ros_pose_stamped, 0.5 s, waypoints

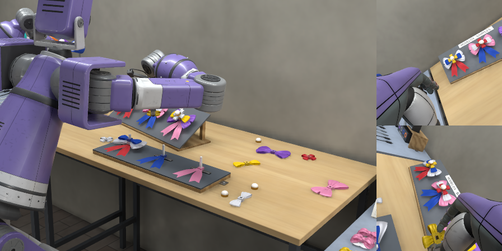R 503 -7 145, 1 0 -100, 81 58 1, 14, tips 15 26 125, 15 65 125, 7 44 72, -10 40 64. L 388 381 249, 0 0 -100, -100 0 0, 96, tips 15 12 123, 21 -106 124, 4 -106 125, -13 -107 122. Base. Camera -835 -1191 690, 75 58 -32, 62 -79 3
right_pose: {position: {x: 0.5029, y: -0.0066, z: 0.1447}, orientation: {x: 0.457, y: 0.890, z: 0.001, w: 0.005}}
right_gripper: {position: 0.0140}
right_thumb: {thumb_x: 0.0150, thumb_y: 0.0256, thumb_z: 0.1247}
right_index: {index_x: 0.0149, index_y: 0.0654, index_z: 0.1254}
right_middle: {middle_x: 0.0067, middle_y: 0.0438, middle_z: 0.0721}
right_ring: {ring_x: -0.0100, ring_y: 0.0401, ring_z: 0.0639}
left_pose: {position: {x: 0.3876, y: 0.3808, z: 0.2490}, orientation: {x: 0.707, y: -0.707, z: 0.000, w: 0.000}}
left_gripper: {position: 0.0960}
left_thumb: {thumb_x: 0.0150, thumb_y: 0.0120, thumb_z: 0.1231}
left_index: {index_x: 0.0211, index_y: -0.1057, index_z: 0.1242}
left_middle: {middle_x: 0.0040, middle_y: -0.1062, middle_z: 0.1253}
left_ring: {ring_x: -0.0126, ring_y: -0.1069, ring_z: 0.1215}
base: {forward: 0.0000, left: 0.0000, turn_left: 0.000}

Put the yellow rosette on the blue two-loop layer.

right_pose: {position: {x: 0.4440, y: 0.0457, z: 0.1089}, orientation: {x: 0.388, y: 0.922, z: 0.000, w: 0.000}}
right_gripper: {position: 0.0114}
right_thumb: {thumb_x: 0.0150, thumb_y: 0.0265, thumb_z: 0.1244}
right_index: {index_x: 0.0149, index_y: 0.0637, index_z: 0.1250}
right_middle: {middle_x: 0.0066, middle_y: 0.0437, middle_z: 0.0719}
right_ring: {ring_x: -0.0100, ring_y: 0.0401, ring_z: 0.0638}
left_pose: {position: {x: 0.3875, y: 0.3808, z: 0.2493}, orientation: {x: 0.707, y: -0.707, z: 0.000, w: 0.000}}
base: {forward: 0.0007, left: -0.0002, turn_left: 0.000}
